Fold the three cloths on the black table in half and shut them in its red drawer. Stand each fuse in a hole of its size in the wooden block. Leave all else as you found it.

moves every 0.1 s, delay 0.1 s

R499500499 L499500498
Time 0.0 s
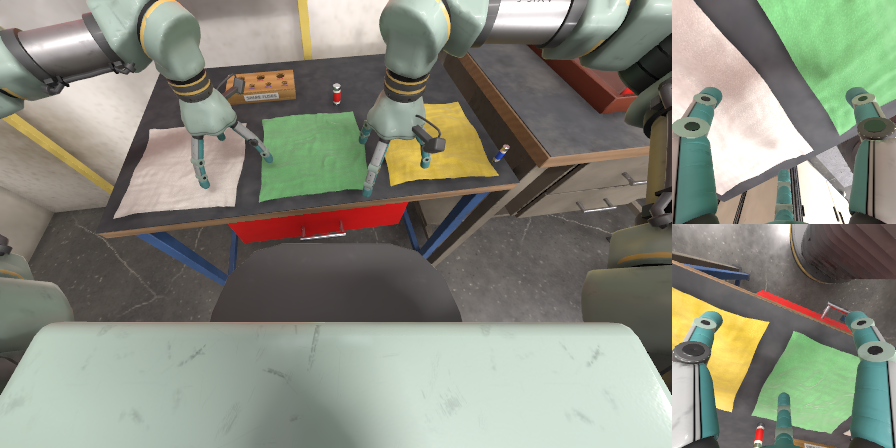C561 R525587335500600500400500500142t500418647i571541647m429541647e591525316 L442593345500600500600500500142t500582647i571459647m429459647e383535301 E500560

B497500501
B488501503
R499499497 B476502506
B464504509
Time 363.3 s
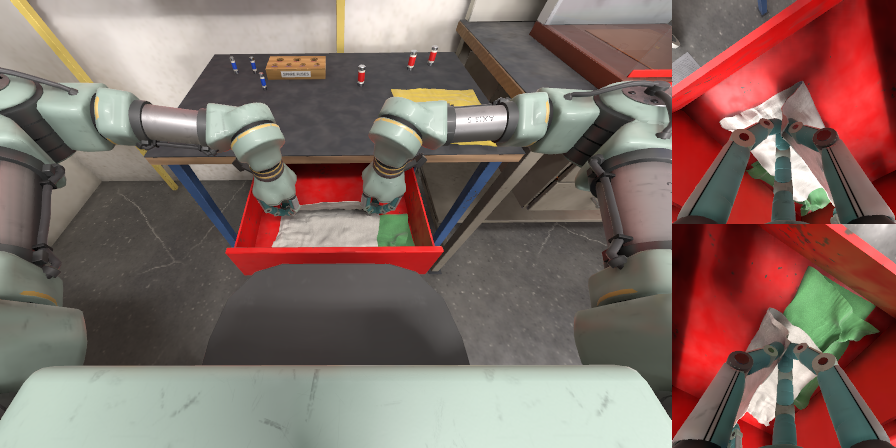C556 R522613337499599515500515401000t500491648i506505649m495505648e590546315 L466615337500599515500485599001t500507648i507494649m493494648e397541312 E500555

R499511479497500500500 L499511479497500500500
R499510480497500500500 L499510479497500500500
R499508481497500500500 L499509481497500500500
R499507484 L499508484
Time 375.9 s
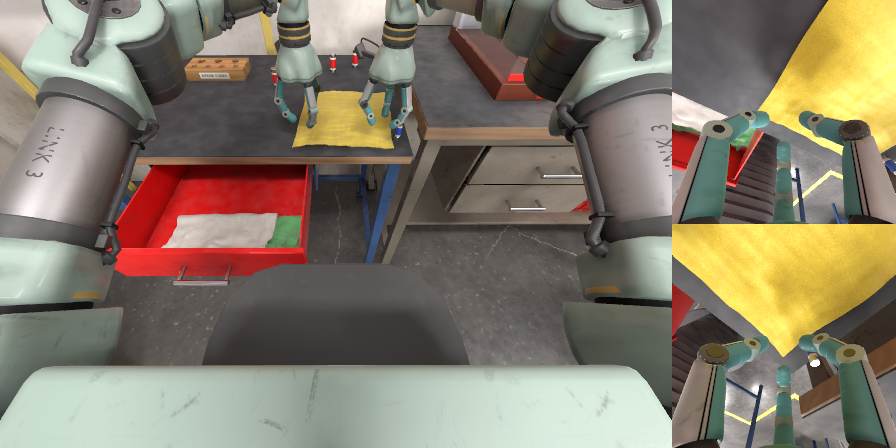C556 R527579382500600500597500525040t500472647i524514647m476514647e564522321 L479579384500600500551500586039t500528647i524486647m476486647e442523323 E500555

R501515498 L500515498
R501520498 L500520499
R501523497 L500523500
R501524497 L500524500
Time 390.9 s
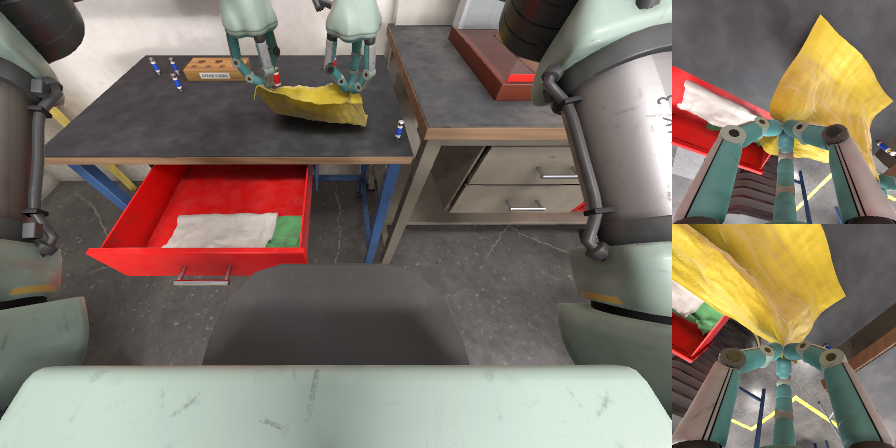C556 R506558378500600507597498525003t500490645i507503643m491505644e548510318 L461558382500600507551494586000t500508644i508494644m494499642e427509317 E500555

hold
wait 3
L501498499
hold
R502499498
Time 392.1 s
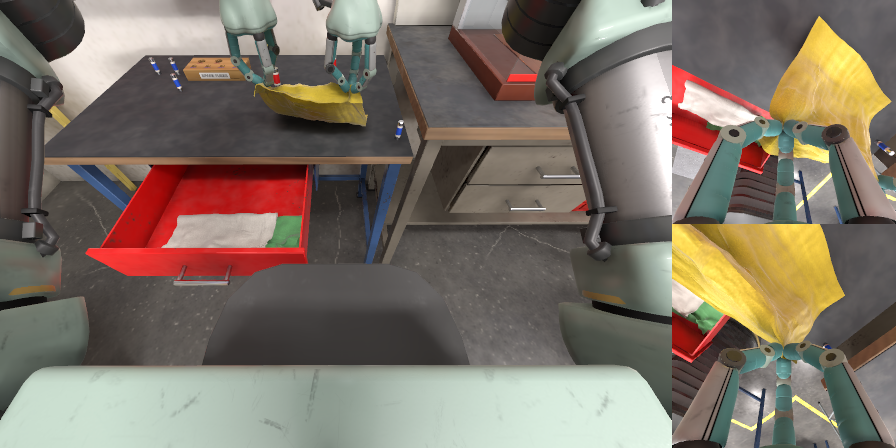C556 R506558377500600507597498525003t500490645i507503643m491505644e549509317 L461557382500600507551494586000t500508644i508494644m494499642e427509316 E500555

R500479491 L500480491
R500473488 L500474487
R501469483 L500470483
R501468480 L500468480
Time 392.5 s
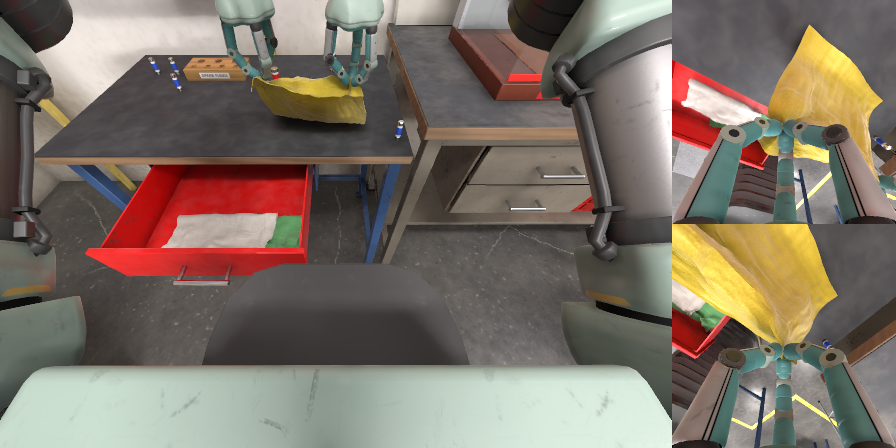C556 R506553376500600507597498525003t500490645i507503643m491505644e548506316 L461553380500600507551494586000t500508644i508494644m494499642e427506315 E500555

R501469477 L500470477
R502471476 L500473475
R502475473498500500500 L501475472499499500500
R503477470497500500500 L502478470498499500500
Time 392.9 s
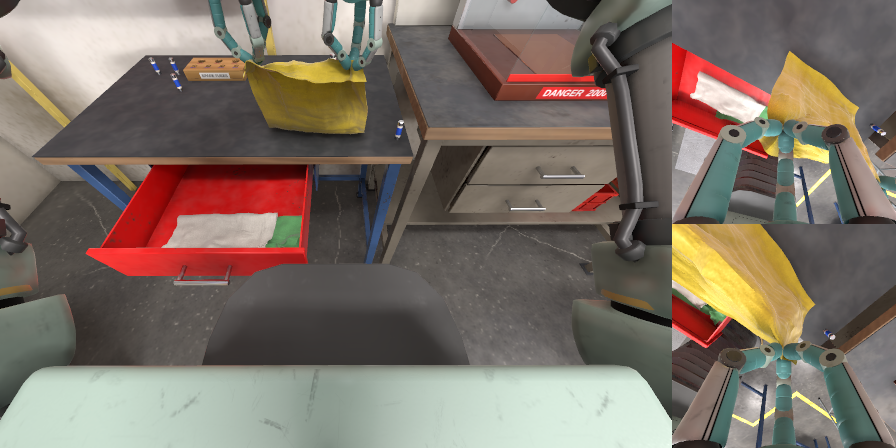C556 R506543370500600507597498525003t500490645i507503643m491505644e550500312 L461543374500600507551494586000t500508644i508494644m494499642e425500311 E500555

R504480466496500500500 L504480467497500500500
R505482463496500500500 L505482464496500500500
R506485462496500500500 L507485462495500500500
R507489461496500500500 L508488461496500500500
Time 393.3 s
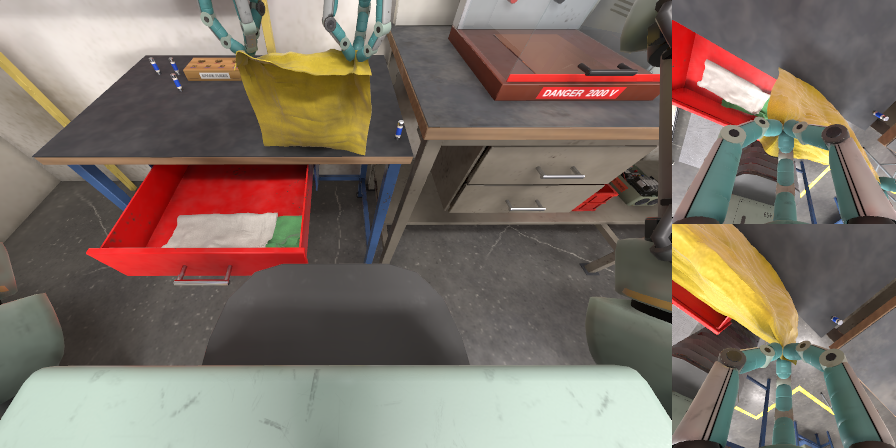C556 R507537360500600504597499525003t500490645i507503643m491505644e555494308 L462537364500600504551496586000t500508644i508494644m494499642e421495306 E500555

R509493461 L508493461497500500500
R510496462 L509496461
R511498462 L510498462
R511499462 L511498463
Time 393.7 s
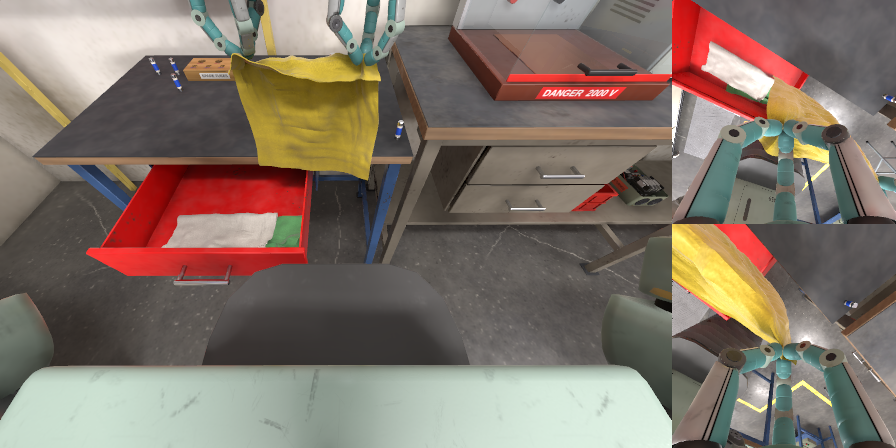C556 R509534348500600501597499525003t500490645i507503643m491505644e563491304 L464534352500600501551499586000t500508644i508494644m494499642e416492302 E500555

R512499464 L512499464
R512499467 L512500467
R511499473 L510499473
R508499479 L508499479
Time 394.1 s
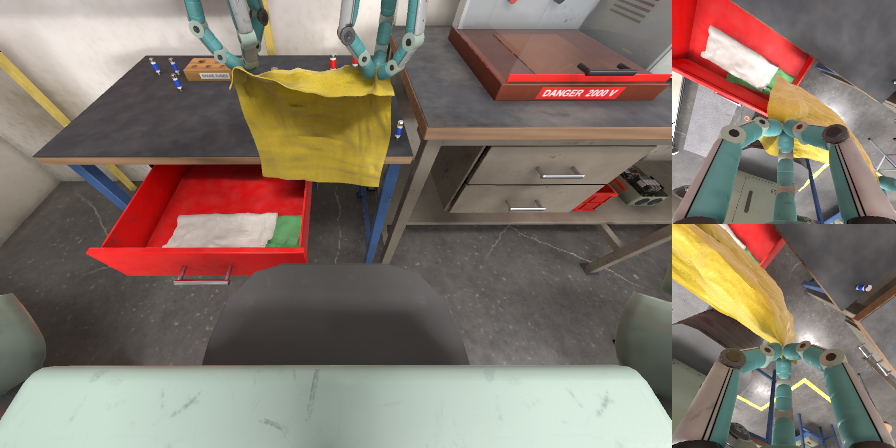C556 R513534337500600501597499525003t500490645i507503643m491505644e572489301 L467534341500600501551499586000t500508644i508494644m494499642e412491299 E500555

R505499487 L505499486
R503499493499500500500
hold
hold
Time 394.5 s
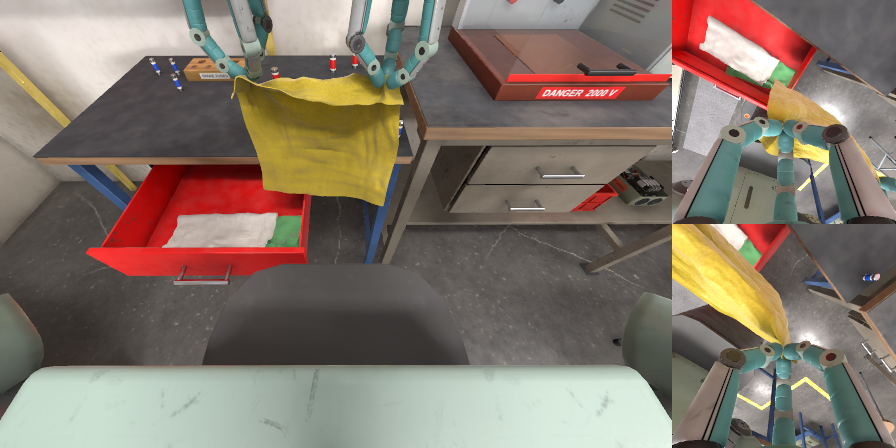C555 R516534334500600501597500526003t500490645i507503643m491505644e577488302 L470534338500600501550499587000t500508644i508494644m494499642e412490300 E500555

hold
hold
hold
hold
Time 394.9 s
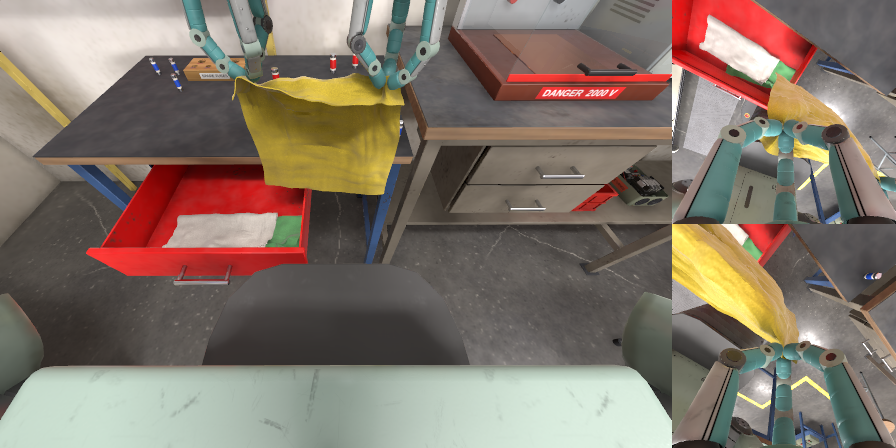C556 R515534331500600500597500525003t500490645i507503643m491505644e576489300 L469535336500600500551500586000t500508644i508494644m494499642e411491298 E500555

R499499499
hold
hold
hold
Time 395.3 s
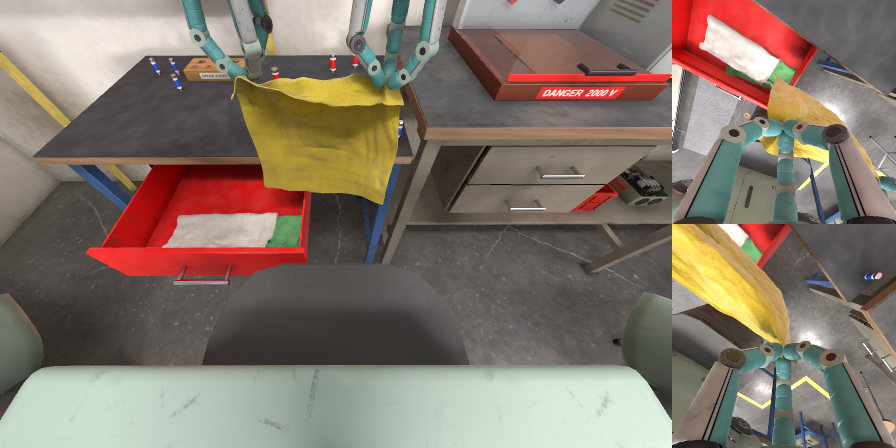C555 R516534334500600500597500526003t500490645i507503643m491505644e577488302 L470534337500600500550500587000t500508644i508494644m494499642e412490300 E500555

hold
hold
B500506500
B500518500
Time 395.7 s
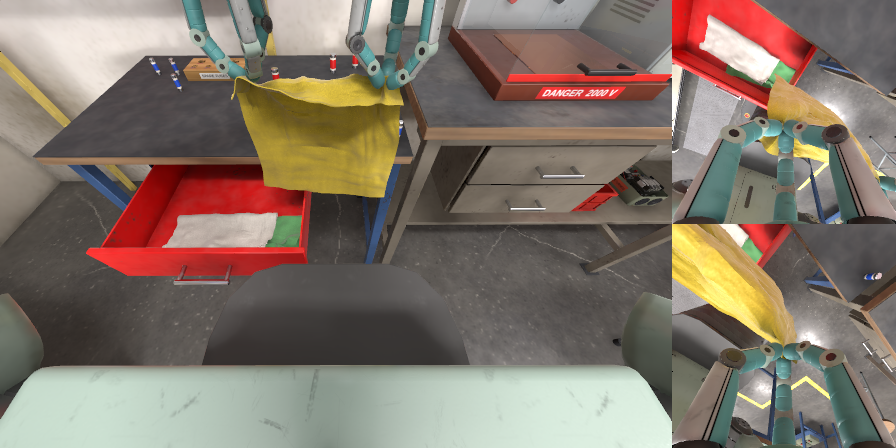C555 R515534334500600500597500526003t500490645i507503643m491505644e577488302 L470534337500600500550500587000t500508644i508494644m494499642e412490300 E500555

B499531500
L493499499 B499542500
B498552500
B498559500
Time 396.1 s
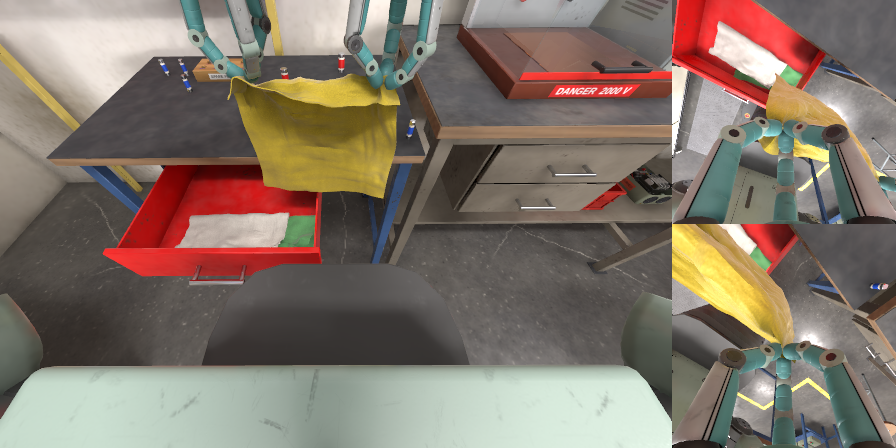C555 R513535332500600500597500526003t500490645i507503643m491505644e573489301 L468535336500600500550500587000t500508644i508494644m494499642e409491298 E500555

B498563500
B499565500
B499564500
B498560500
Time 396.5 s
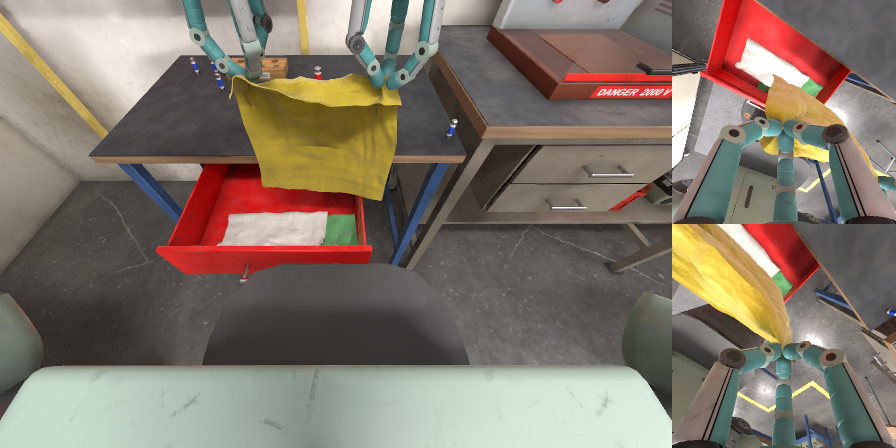C555 R515530330500600500596500527003t500490645i507503643m491505644e576485300 L470530334500600500549500587000t500508644i508494644m494499642e412486296 E500555

B498554500
B499548498
B500537499
B499524501
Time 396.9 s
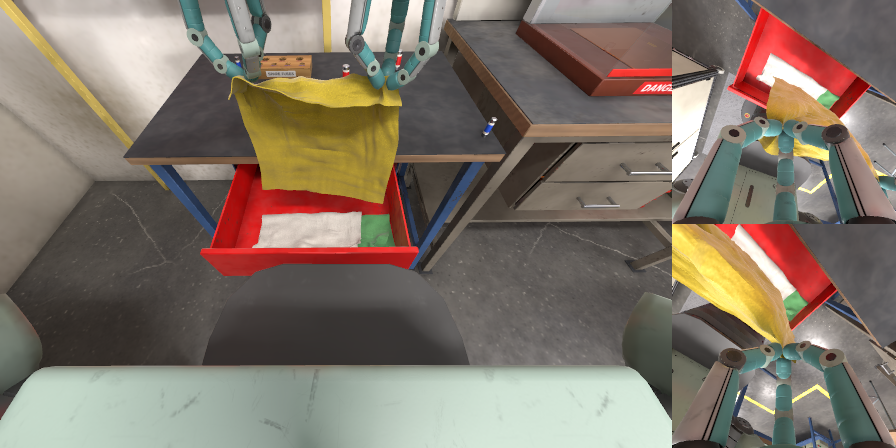C556 R513534329500600499596501526003t500490645i507503643m491505644e573488297 L468534333499600500550500587000t500508644i508494644m494499642e407490293 E500555

B499511501
R506501501500501501500
hold
hold
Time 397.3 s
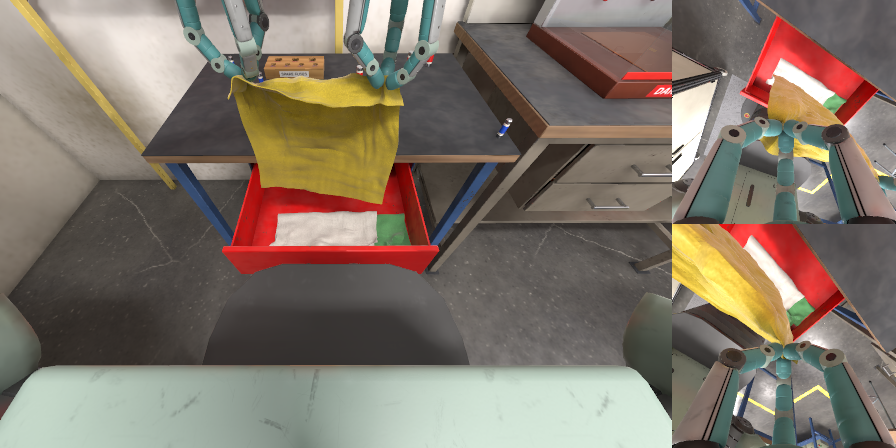C556 R518537330500600500597500526003t500490645i507503643m491505644e579491298 L473537334500600501550499587000t500508644i508494644m494499642e414493296 E500555

hold
hold
hold
hold
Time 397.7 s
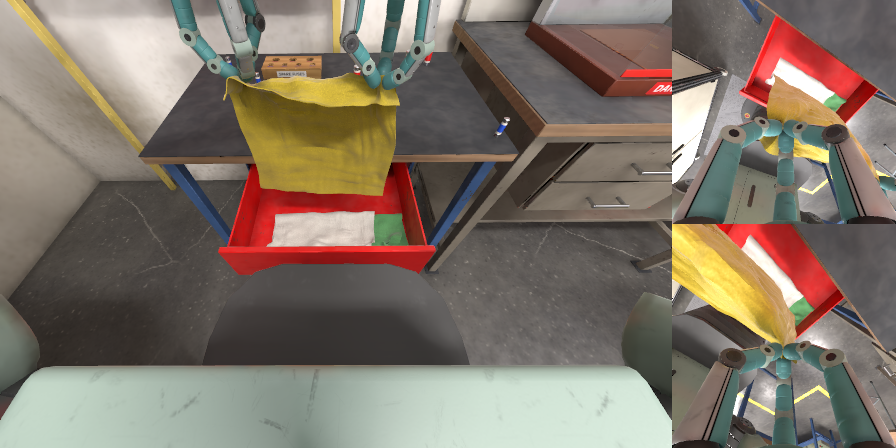C556 R513535331500600500597500526003t500490645i507503643m491505644e573489299 L468535335500600500550499587000t500508644i508494644m494499642e408492295 E500555

hold
hold
hold
hold
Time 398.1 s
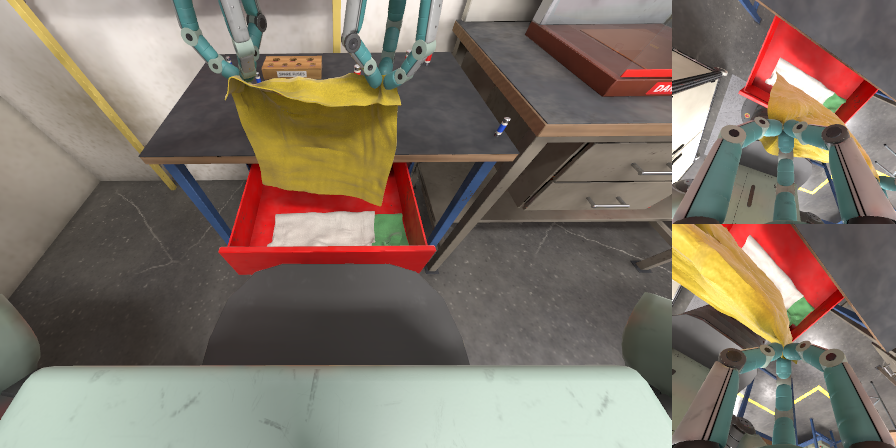C556 R514535331500600500597500526003t500490645i507503643m491505644e574489299 L468535335500600500550500587000t500508644i508494644m494499642e408491295 E500555

R499500498
hold
hold
hold
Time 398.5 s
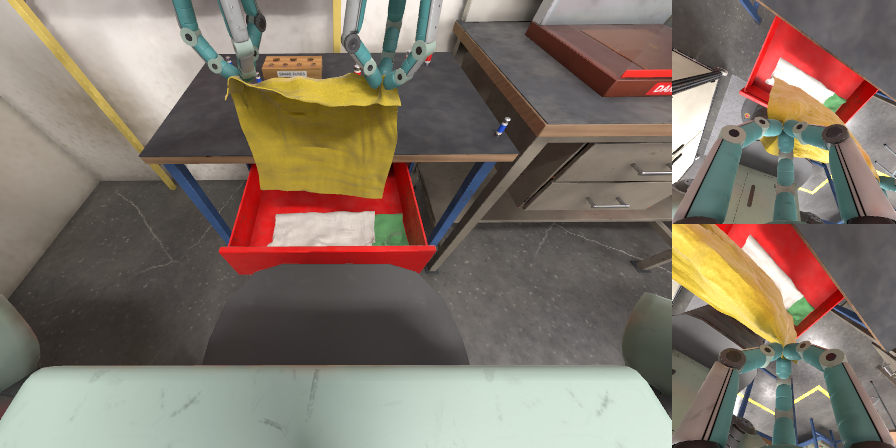C556 R514535331500600500597500526003t500490645i507503643m491505644e574489299 L468535335500600500550500587000t500508644i508494644m494499642e408491295 E500555

hold
hold
hold
hold
